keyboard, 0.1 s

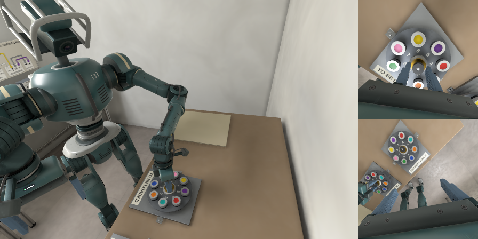R -317 377 229, 0 100 0, -78 0 -62, 110. L -97 615 454, 0 100 0, 23 0 -97, 38. Base. Camera 1542, -5 56 82, 100 9 0

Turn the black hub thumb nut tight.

L> q11
